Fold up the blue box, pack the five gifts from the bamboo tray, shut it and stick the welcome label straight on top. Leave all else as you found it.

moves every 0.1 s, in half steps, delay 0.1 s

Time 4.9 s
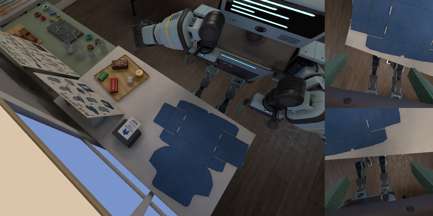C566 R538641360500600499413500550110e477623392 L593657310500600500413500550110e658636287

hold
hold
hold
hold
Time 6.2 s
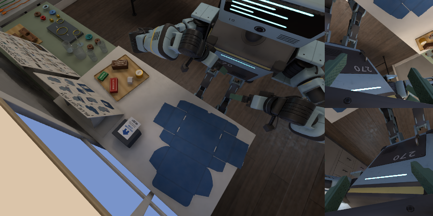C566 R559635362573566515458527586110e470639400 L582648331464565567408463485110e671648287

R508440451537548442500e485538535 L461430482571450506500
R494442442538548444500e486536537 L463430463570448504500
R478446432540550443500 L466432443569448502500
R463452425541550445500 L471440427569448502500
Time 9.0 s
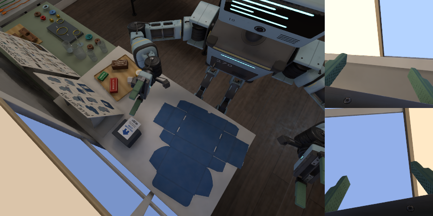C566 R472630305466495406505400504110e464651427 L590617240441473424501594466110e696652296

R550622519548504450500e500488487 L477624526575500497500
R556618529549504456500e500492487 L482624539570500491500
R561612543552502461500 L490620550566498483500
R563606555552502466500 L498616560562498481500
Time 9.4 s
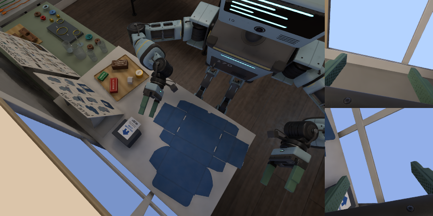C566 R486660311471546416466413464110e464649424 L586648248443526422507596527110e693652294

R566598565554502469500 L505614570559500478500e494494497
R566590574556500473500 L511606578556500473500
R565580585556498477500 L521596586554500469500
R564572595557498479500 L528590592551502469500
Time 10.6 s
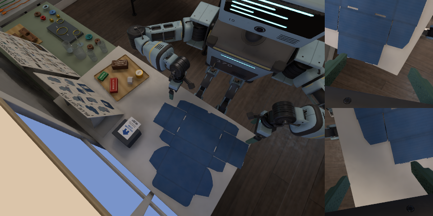C566 R517693362500600500451500413110e465649418 L612693306498600497549503587110e688651292

L504502503504500498500
hold
R501504497500500500460 L497502499500500500460
R503538492500500500460 L499528498500500500460
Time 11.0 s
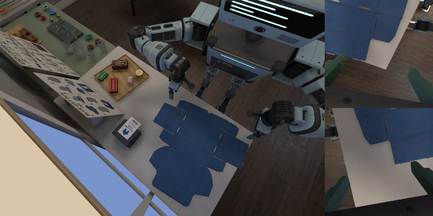C566 R517693362500600500451500413110e465649418 L613693308500600500549500587110e688652292

R504580486500500500460 L500564496500500500460
R504600482500500500460e504542491 L501582493500500500460
R504604482500500500460e506544490 L501584493500502500460
R504592486500500500460e505540493 L501582493500502500460
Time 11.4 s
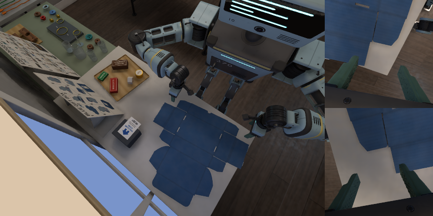C566 R518713358500600500451500413050e466658416 L613709307500600500550500587049e689659294

R503578494500500500460 L500580496498500501460
R503548496498500501465 L500570496498500501465
R502518499 L499558498
R500508500 L500542500
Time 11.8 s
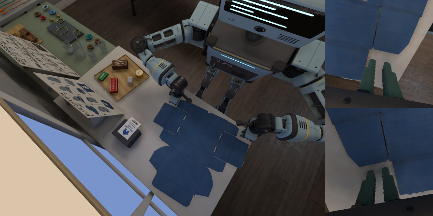C566 R519725357500600500451500413000e467663415 L613723306500600500550500586000e690666295

R500512500 L500526500
R502512499 L498516501
R503512496 L496512502
R511508492 L486510507
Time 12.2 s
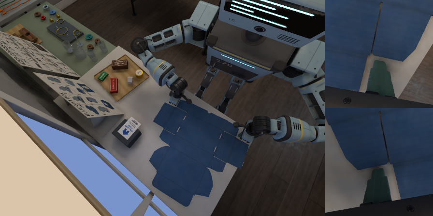C566 R519727357500600500451500413000e467664414 L613728306500600500550500587000e689667296

R524508485 L473512514e472506490
R522508486 L473512517
hold
hold
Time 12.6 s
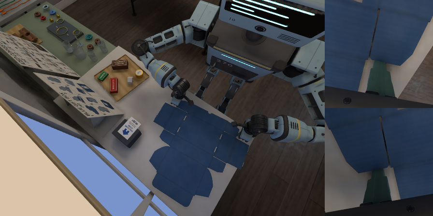C566 R521727356497600501450500413000e468665411 L612728307503600498550500587000e686667294

R515502490494498489500 L482504509506502511500
R515496490491498482500 L484496508509502518500
R516492492485500472500 L484490508517502527500
R519488492480500466500 L487486509520502534500
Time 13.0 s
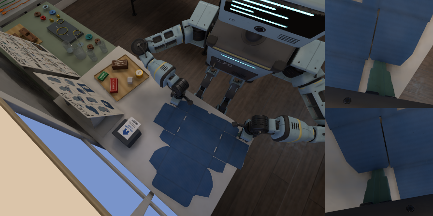C566 R520727356503600498450500413000e467665417 L612728307497600502550500587000e691666296

R519484492479498464500 L487484509520500537500
R517482493481498467500 L487484509518500534500
R516482492483500473500 L485484510515502528500
R518484491488500477500 L485482510511502521500
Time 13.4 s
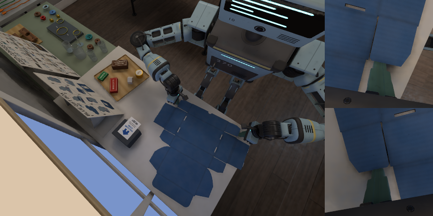C566 R522723355526595485450500413000e465664429 L611725308474596515550500587000e702664302

R508484494494500489500 L491480505506500511500
R507482496 L491480505
R511482494501500502500 L489482506499500498500
R511484492503500505500 L488484507497500495500
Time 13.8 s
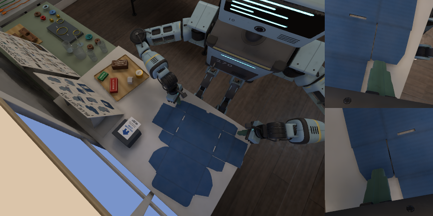C566 R524720354532593482450500413000e465663429 L608721309468593518550500586000e702663302

R506490495
R502498499501500502500 L498498501499498498500
hold
R500500500
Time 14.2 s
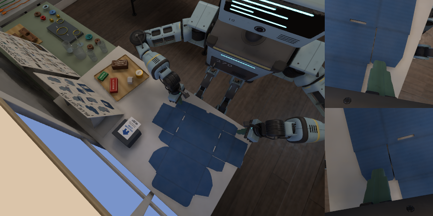C566 R526718353530594483450500413000e465663427 L607719310470594517550500587000e700663300

R496500500502500504500 L502502499499500498500
R480504506508498516500 L508506498492500484500
R466508513516498530500e502488465 L515508494483500468500
R462512513522498538500e503486449 L517510493480498461500
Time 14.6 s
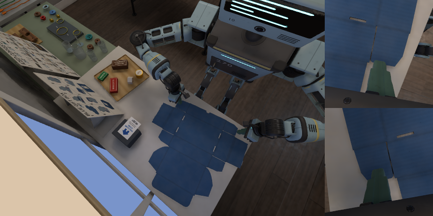C566 R522719355518598489451500413000e465662423 L609720309482598510550500587000e696664298

R465514511521498536500 L517514493481498465500
R475526509513498525500 L513528495487500475500
R485536506506498511500 L506538499
R496532505 L503532501498500496500
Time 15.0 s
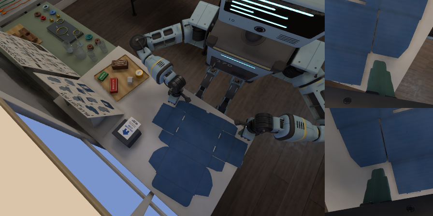C566 R516723356501600500452500412000e467662416 L611724308500600501549500587000e688667295

R500522500 L500522500e497502499
R502516499 L498518501
R504514498 L495514503
R516514492 L484514508
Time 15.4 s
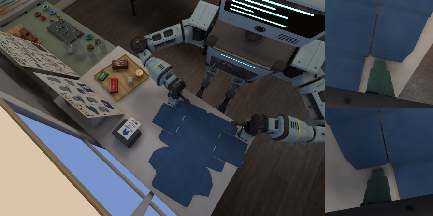C566 R516727357500600500452500412000e467664416 L611728308500600500549500587000e687667294

R527516486 L473514514
R527516486 L472514515
R519516490
hold
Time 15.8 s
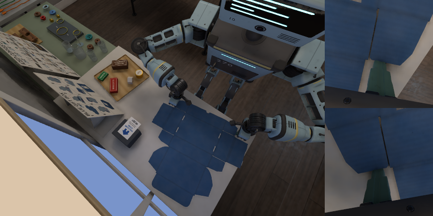C566 R517727356497600501451499413000e468664413 L610728309503600499549500587000e684668294

hold
R518506491493498488500 L482504509507502512500
R518496491491498482500 L484496508510502519500
R516492492486498473500 L486490507515500528500
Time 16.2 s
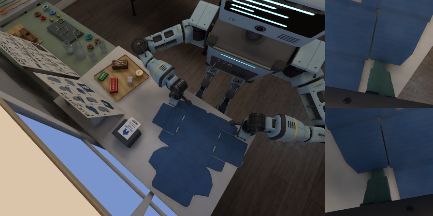C566 R517727356500600500452500412000e467664415 L610728309501600500549500587000e687668294

R517488493481500465500 L487486509519502535500
R518484495480500463500 L487484509520502537500
R513484495482498466500 L489484508517500532500
R513486495485500472500 L490484507514500527500
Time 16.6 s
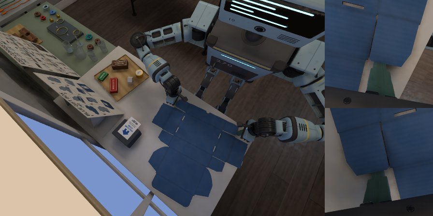C566 R519724355521597489452500412000e465663428 L609726309479597512549500587000e699665300

R512484493487500480500 L488482507511502521500
R512482493 L488482507507502512500
R514482493 L486482507
R516482492501500502500 L487482509499500498500
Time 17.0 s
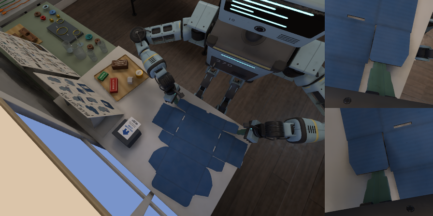C566 R521720354532593482452500412000e465662431 L607721310468593518549500587000e701664301

R514484493503500505500 L487484509495500496500
R509490495 L489490506
hold
hold
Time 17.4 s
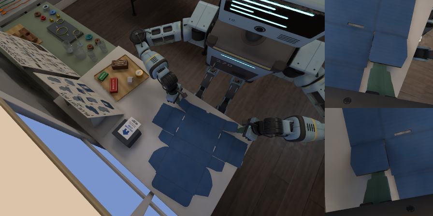C566 R522718353530594483452500412000e465662428 L605719311470594516549501587000e699664300

hold
hold
R517494489501500502500e500496475 L481496510501500497500
R532488479502502504500 L463490520500500496500
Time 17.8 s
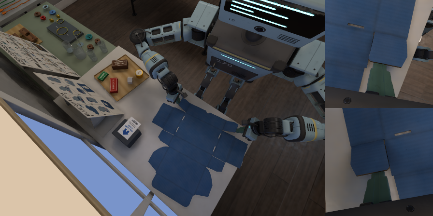C566 R525717352529594484452499412000e465662426 L603718313471594516549500587000e697665299

R537484476503500505500 L458486522497500495500
R538482478504500507500 L459484521496500493500e439500474
R542490478505500509500 L458490524495500491500
R545502474504500507500 L455502526495500491500
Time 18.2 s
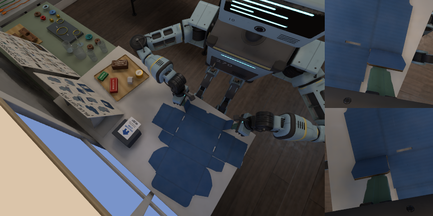C566 R533714347524596486452500412000e467662413 L595716317476596514549500587000e683666293

R545516474502500504500 L453516527
R541526479 L458528522
R532532483 L471534518
R523536488500500500500 L480536513
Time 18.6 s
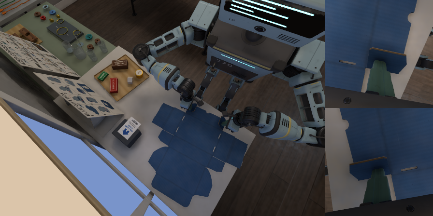C566 R541719342523597487452500412000e472666402 L586721322478597513549500587000e671671291

R511538494 L489538506
R502534499 L496536502
R500520500 L500520500
hold
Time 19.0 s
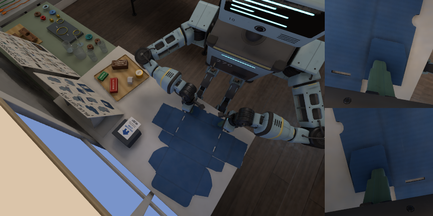C566 R543725341523597487452499413000e473670401 L584726323477597512549501587000e670674292

R501508502
hold
L500512500
hold
R497502504504500503500 L504504498498500496500
R481468512510500515500e497466481 L519470488492500484500
R461430520516500526500 L539432475486500473500e480442479
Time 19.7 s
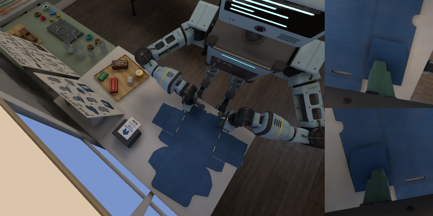C566 R541722343518598490451500413000e473667399 L586724322482598510549500587000e669672291

R440418532516500530500 L557418463485500472500
R424430540514500527500 L574430456486500473500
R417454535510500515500 L574454447492500484500
R414478525 L568476440
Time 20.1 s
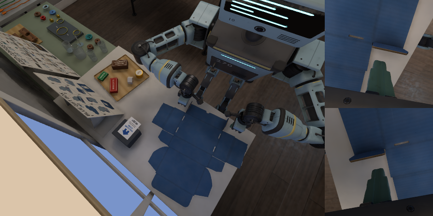C566 R526708350501600499451500413000e469655403 L600710312499600500549500587000e674660289

R413494519 L565492434
R415504520 L562502433
R419518518 L560518437
R420532515e490498559 L556532439
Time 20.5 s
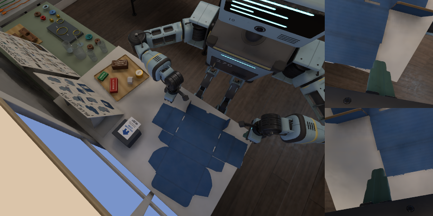C566 R507709354500600500451500413000e465655420 L614710298500600500549500587000e691658294

R424542515 L552542441e549496524
R432542513 L548542445497500499500
R459528508 L529526469
hold
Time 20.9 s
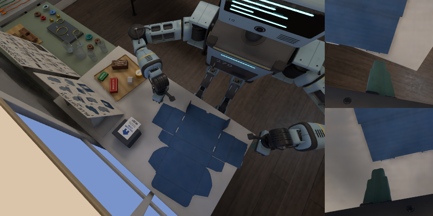C566 R493717357500600500451500413000e464655428 L623718288500600500549500587000e699658299

hold
R500500500 L500500500
R501506502 L500506500
R504532507 L505532509
R507556512 L508554516
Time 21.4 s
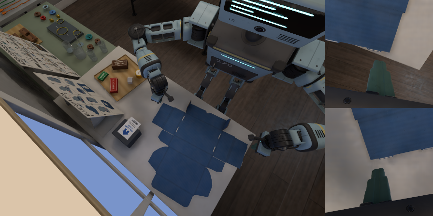C566 R493720357500600500451500413000e464656429 L624721288500600500549500587000e700659299

R506548508 L507546512
R503524501 L502526504
R502516499 L498516501
R504516498 L495516503
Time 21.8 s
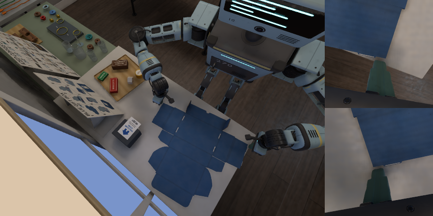C566 R494727358500600500451500413000e465659429 L624728290500600500549500587000e700662300

R514516493 L484512508
R525516487 L474512516
R528516485 L474512516
R498502496500500500514 L498502496500500500500
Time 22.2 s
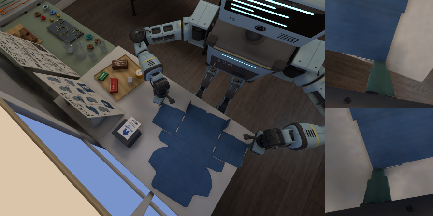C566 R495727358498600500451499413000e465659427 L623728291502600499549500587000e698662299

R498502496499500498505
L499502498501500502500
hold
hold
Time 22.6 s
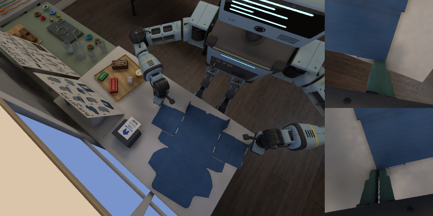C566 R495727357499600500451499413000e465660428 L623728290502600499549500587000e698662299

R493490504 L507490496
R487478509 L514478493
R491472509 L511470494501500502500
R500474504501498497500 L501472502502500504500
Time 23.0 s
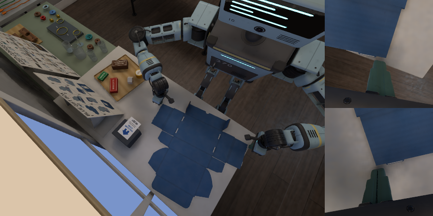C566 R493724358499600500451499413000e464658430 L625725289501600499549500587000e701660300

R503484501 L499482503502500504500
hold
hold
hold
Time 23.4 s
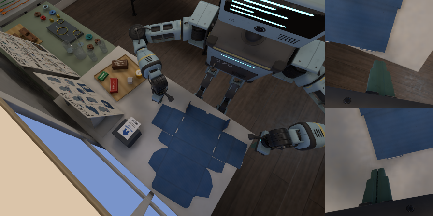C566 R493721359500600500452500412000e464657430 L625722290499600500549500587000e702659300

R498516492500498500500 L498520501
R496532484 L497536504500498500500
R498530488 L496532502
R502520495 L498520501
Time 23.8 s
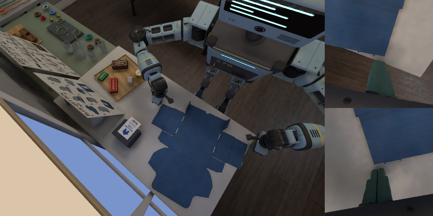C566 R493726356500600500453500412000e465659428 L624727290499600500548500588000e701662300

R503516501 L498514501
R504514500 L495514503
R514514493 L485516510
R525514487 L474516516
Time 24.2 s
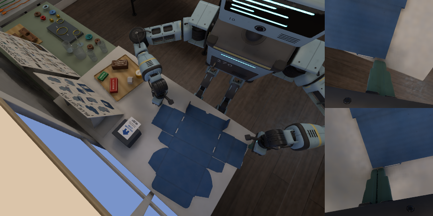C566 R494727356499600500452499412000e465660427 L624728290500600499548501588000e700662300

R527516486 L473516517
R520516492
hold
hold
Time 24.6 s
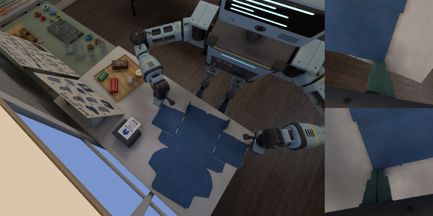C566 R494727356497600501451499413000e465660425 L623728291502600498548501588000e698663299

R519506492496496488500 L481506510507502510500
R519498492492496481500 L482498509511502517500
R519494492488498473500 L484492508514502527500
R519490492481498465500 L484488508517502536500
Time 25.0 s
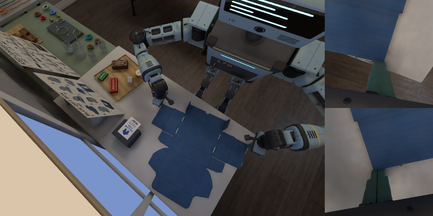C566 R494726356506600497452501412000e465660429 L623728291494600504548499588000e702662301

R519486492479498464500 L485486510518502538500
R519484492480500466500 L483486511518500534500
R516486492485500472500 L482484509515500528500
R512486493490500481500 L488484504511500521500
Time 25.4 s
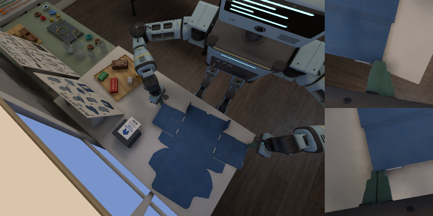C566 R497723354530594484453500412000e465659438 L621724292470594517548500588000e709660306

R509484495494500489500 L494484501
R509482495 L493484504
R508484494502500504500e497490490 L489484508499500498500
R510486493504500507500 L486484507495500496500e487492489
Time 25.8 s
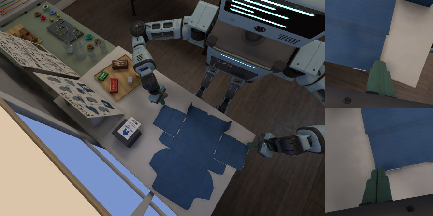C566 R499720354532593483453500412000e465658438 L619721293468593518548500588000e710659306

R517484489503500505500 L481482510497500495500
R525480487503500505500 L478480514497500495500
R525474487504500507500 L476474515495500491500
R521466489506500511500 L478466514494500489500
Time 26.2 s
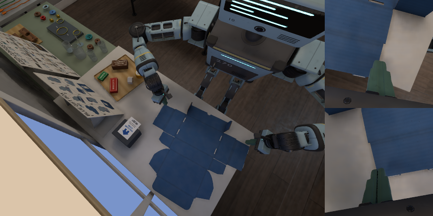C566 R504714351526595486452500412000e464657433 L614715296474595514548501588000e705658303

R519458490505500509500 L479456511496500493500
R519450488503500505500 L480450513500502496500
R522450486 L478450514
R527458486 L474458516499500498500
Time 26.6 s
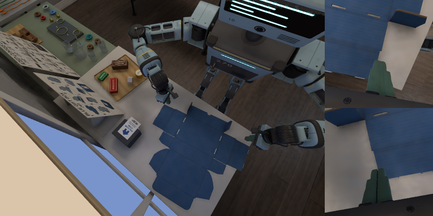C566 R508705348523597488452500412000e464655426 L610706298477596513549500587000e700657299

R518476491 L481474510
R507492496
hold
hold
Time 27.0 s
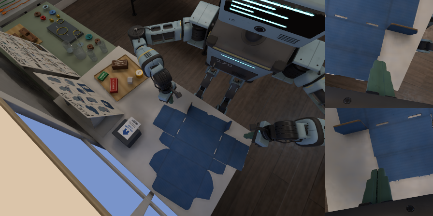C566 R510701347523597488452500412000e464654424 L607703300477597512548500588000e697656297

R468520490505500509500 L511522460496500493500
R436540477509500518500e503500476 L522542421492500484500
R426548471512500519500 L526550407489502479500
R427546473511500521500 L528550406489502479500
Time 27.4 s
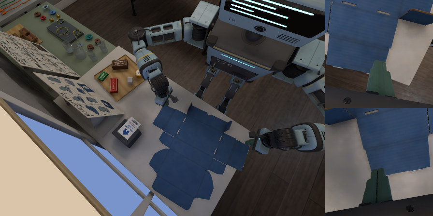C566 R499708343513599493452500412000e465654420 L611710286487599508549500587000e694658296

R427548477511500521500 L527548409487500480500
R432542477510502519500 L523542415488500481500e473502487
R457526487 L515528447492500489500
R486508494500500504500 L506510481
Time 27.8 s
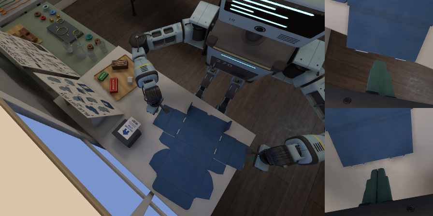C566 R486717339501600501451501413000e466657414 L616719270499600501549500587000e690659294

L502500499
hold
hold
hold
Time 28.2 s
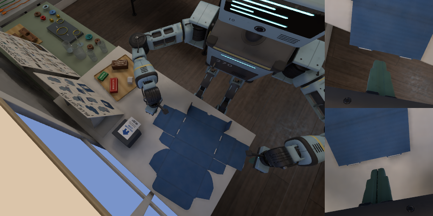C566 R486717338500600500452500412000e466657414 L616719269499600500549500587000e690659294

R502532499 L500530500
R504562498 L501556502
R502554499 L500550500
R502526499e502502495 L499526498
